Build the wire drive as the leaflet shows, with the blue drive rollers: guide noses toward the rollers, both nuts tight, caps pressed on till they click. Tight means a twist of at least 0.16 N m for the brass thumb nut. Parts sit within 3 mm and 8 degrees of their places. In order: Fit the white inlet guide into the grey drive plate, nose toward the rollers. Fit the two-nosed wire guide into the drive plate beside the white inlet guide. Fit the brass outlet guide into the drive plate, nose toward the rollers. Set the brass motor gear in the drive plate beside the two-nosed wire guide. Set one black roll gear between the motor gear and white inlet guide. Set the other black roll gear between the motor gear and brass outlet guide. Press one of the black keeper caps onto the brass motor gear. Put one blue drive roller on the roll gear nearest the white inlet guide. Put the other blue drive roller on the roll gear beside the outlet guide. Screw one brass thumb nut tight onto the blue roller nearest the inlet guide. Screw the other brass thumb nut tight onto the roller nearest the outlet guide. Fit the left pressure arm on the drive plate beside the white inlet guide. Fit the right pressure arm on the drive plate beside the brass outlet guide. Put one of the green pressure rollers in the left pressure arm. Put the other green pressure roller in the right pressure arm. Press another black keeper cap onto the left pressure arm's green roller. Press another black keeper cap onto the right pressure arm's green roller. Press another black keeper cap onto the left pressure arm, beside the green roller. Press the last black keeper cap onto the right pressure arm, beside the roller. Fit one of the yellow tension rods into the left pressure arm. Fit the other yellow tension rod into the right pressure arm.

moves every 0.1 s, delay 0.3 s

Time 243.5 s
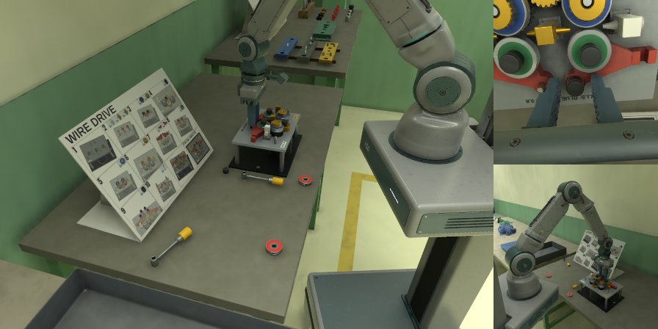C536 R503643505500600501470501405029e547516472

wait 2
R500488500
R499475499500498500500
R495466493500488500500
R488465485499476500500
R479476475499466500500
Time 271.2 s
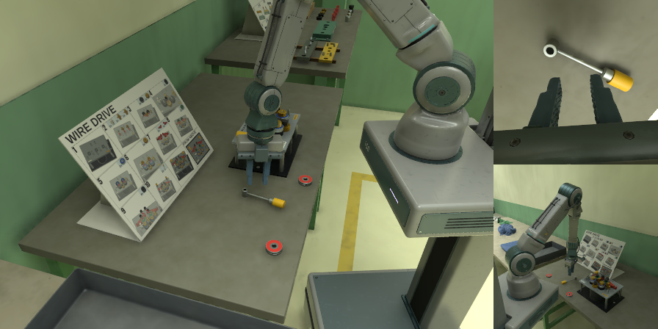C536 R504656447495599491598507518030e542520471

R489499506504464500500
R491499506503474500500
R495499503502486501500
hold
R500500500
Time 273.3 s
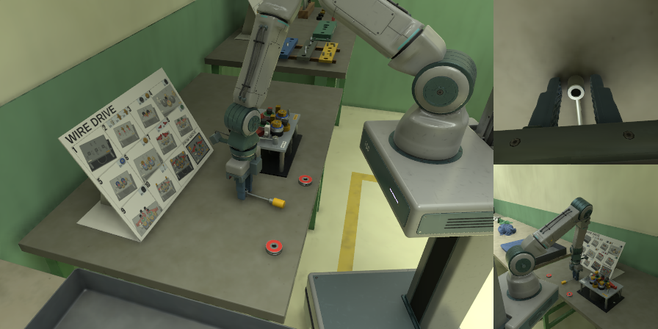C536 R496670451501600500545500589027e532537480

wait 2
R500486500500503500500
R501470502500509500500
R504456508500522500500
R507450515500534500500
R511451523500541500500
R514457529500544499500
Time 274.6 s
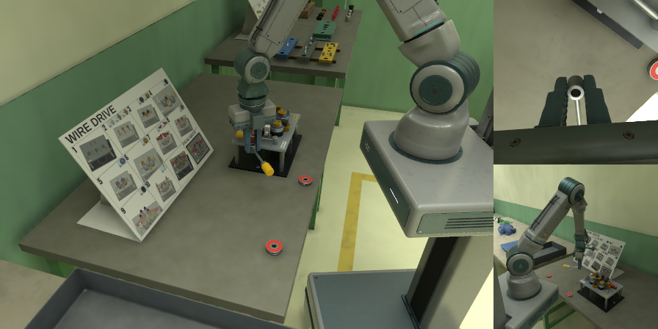C536 R503640465500600500596500527016e556512479

R518486539501545500500
R519489540500544500500
R520492542500544500500
R520495544500544500500
R521497545500544500500
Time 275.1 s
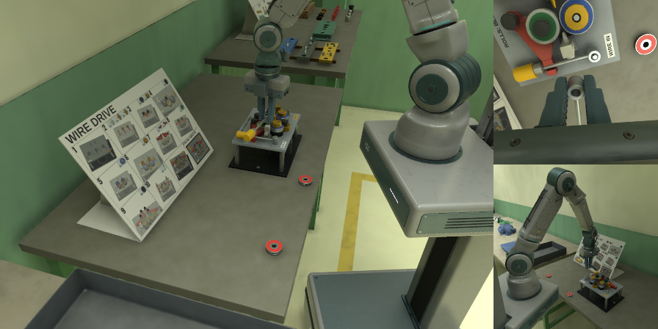C536 R512629485499600500583501445016e569504476

R522501548500544500500
R523507549500543500500
R520517543500537500500
R516525533500529500500
R509526518501516500500
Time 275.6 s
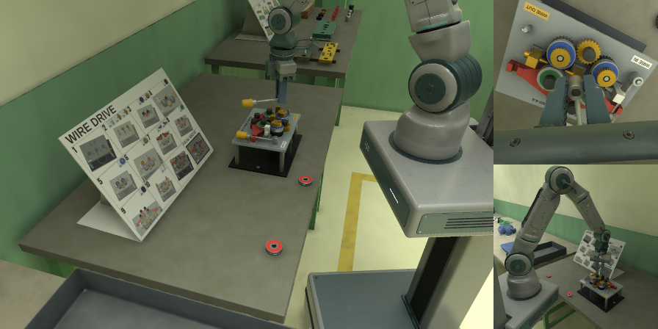C536 R524627510499600500514500401016e574503479

R503523505501505500500
R500513499
R500504499
hold
hold
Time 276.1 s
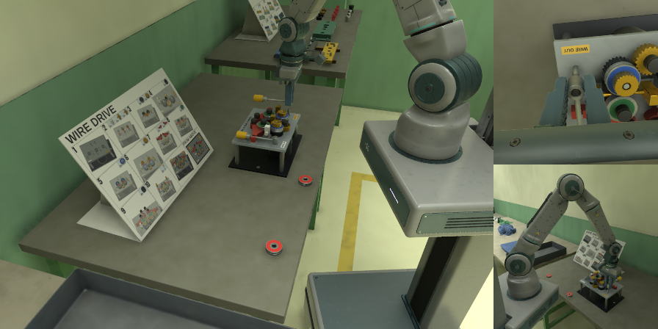C536 R531639524500600500470500405016e569510489

R499500500
R500502500
R501504501500501500500
R500504501
R499504501
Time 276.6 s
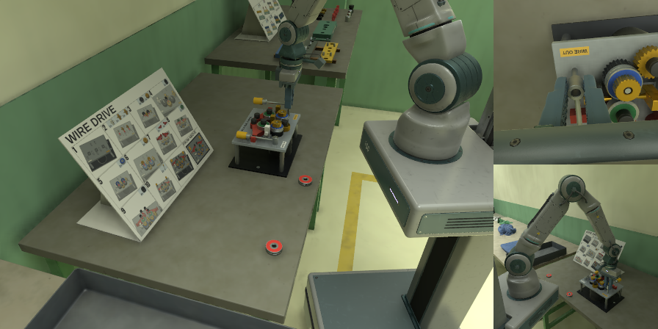C536 R531640524499600501470500405016e569510489

R499504500
R500505500500500501500
R500506500
R500506500
R500505500
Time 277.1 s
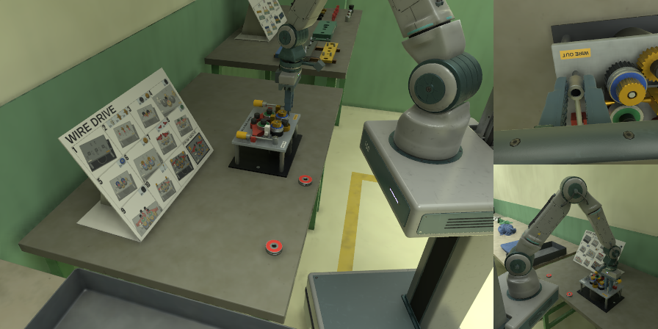C536 R531642525500600501469500405016e568511490

R500505500
R500505500
R500505500
R500505500
R500505500
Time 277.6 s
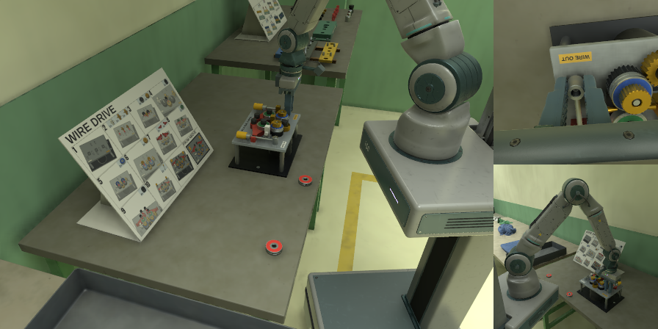C536 R531646525499600501469500405016e566513492

hold
hold
R500500500
hold
hold
hold
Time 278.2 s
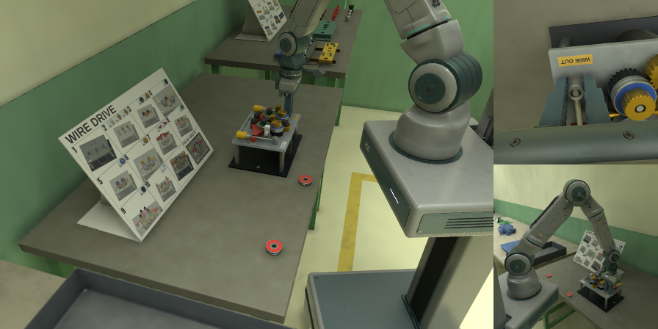C536 R531647525499600501469500405016e566514493

R500500500500500500515
R500500500500500500505
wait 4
R500488500
R500476500
R500467500
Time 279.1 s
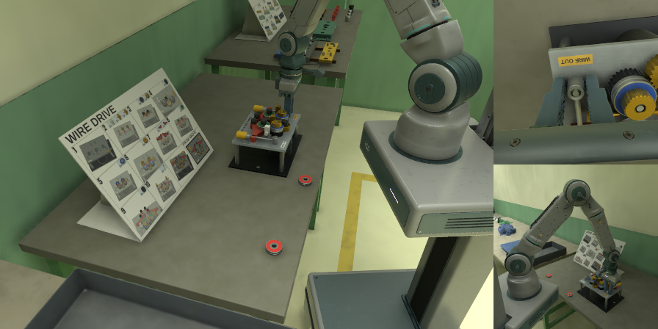C536 R531647525499600501469500405021e566514493

R499462499500500499500
R498453494
R496447488
R495445481
R493447476499500499500
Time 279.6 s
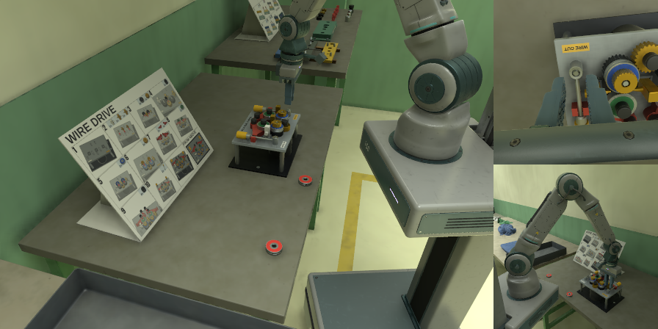C536 R531631524499600501469501405021e574504482

R491451470
R490456467
R492465470
R494476477499500499500
R496488488
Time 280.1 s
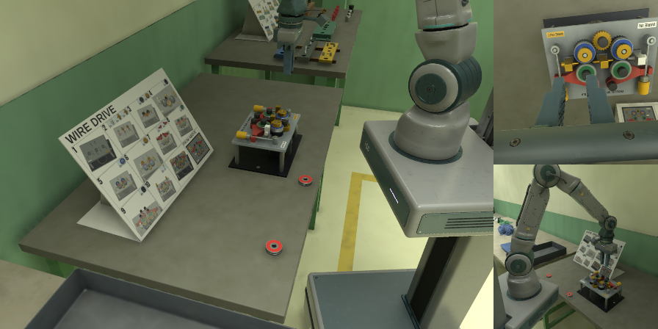C536 R528605513500600500469500405021e583496467

hold
R500500500500500500500
hold
hold
hold
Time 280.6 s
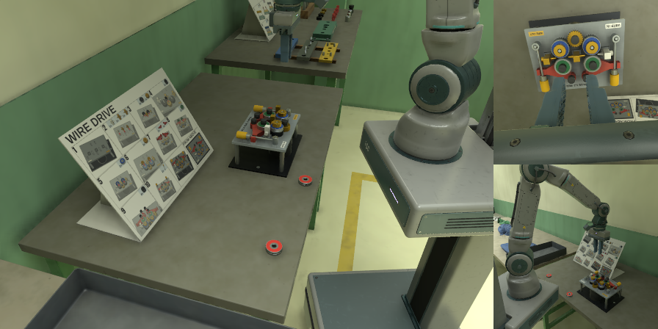C536 R525594503501600500469500405021e587493459

hold
hold
hold
hold
hold
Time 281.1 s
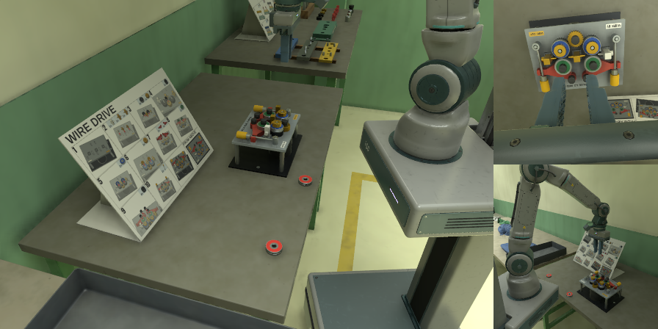C536 R525594503501600500469500405021e587493459

hold
hold
hold
hold
hold
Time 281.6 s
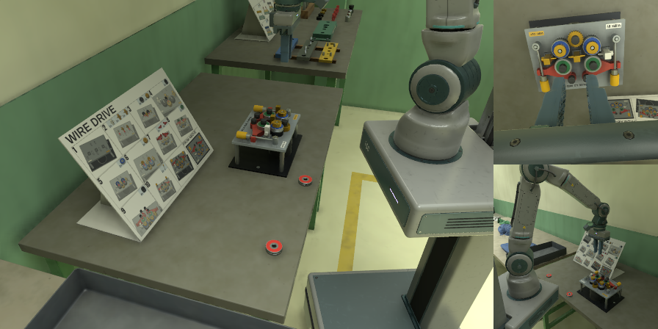C536 R525594503501600500469500405021e587493459

done
